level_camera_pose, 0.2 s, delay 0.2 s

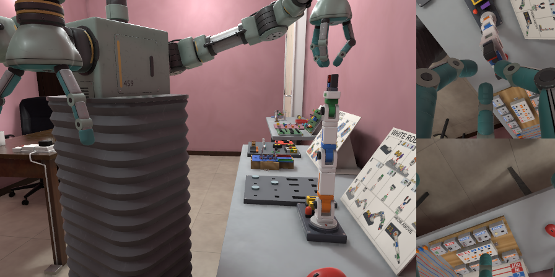R -233 65 426, 0 100 1, 90 0 44, 142, tips 0 -82 147, 71 41 147, -71 41 147. L 302 -55 739, 2 100 2, 99 -2 -14, 23, tips 0 20 146, 17 -9 146, -17 -9 147. Base. Camera 413, 0 18 98, 100 2 0
R442516356500600501590500544142t500500500i500500500m500500500 L576486435502600502599498486023t500500500i500500500m500500500 B500500500

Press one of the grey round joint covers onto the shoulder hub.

R442516357500600500590500544142 L570499457502600502599499486024i500499501m499499500
